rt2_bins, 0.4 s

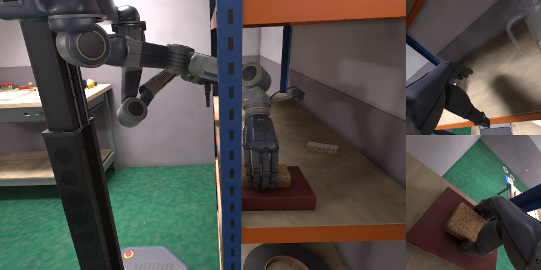R 508 -327 53, 0 0 -100, -2 -100 0, 66, tips 15 7 124, 21 88 126, 4 88 125, -13 88 122, -27 85 109. L 424 292 88, 33 9 -94, -91 -24 -34, 96, tips 15 12 123, 21 -106 124, 4 -106 125, -13 -107 122, -28 -104 102. Camera 384 -884 376, -3 93 -36, 100 2 -5

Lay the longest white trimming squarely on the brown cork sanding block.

0 128 128 128 128 128 128 40 128 125 128 128 129 128 128 130 128 128 130 128 128 132 127 128 128 128 128 128 128 0 128 128 128 128 128 128 128 128 128 128 128 128 128 128 128
